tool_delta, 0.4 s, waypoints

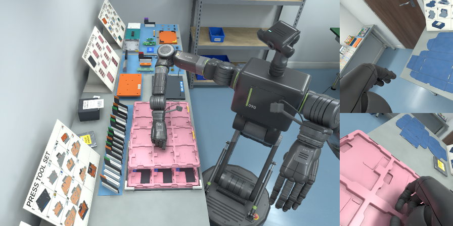R 3 1019 872, 4 100 -1, 6 -1 -100, 5, tips 17 33 107, 18 59 108, 6 45 63, -10 43 56, -22 42 51. L 316 608 395, 0 100 0, 53 0 85, 96, tips 15 12 123, 21 -106 124, 4 -106 125, -13 -107 122, -28 -104 102. Base. Camera 1095, 3 67 74, 100 -4 0

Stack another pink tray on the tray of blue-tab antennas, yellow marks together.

R497559530499499500495t501505498i501494497m500500500r500499500l501499500 L500500500500500500500 B500500500
